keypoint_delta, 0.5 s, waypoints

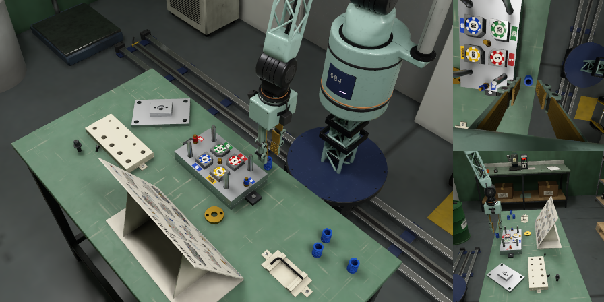R 123 1118 988, 0 100 0, 74 0 68, 46. Base. Camera 1198, -1 75 66, 100 1 0

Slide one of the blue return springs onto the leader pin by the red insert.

R500535501503500501497501495 B500500500
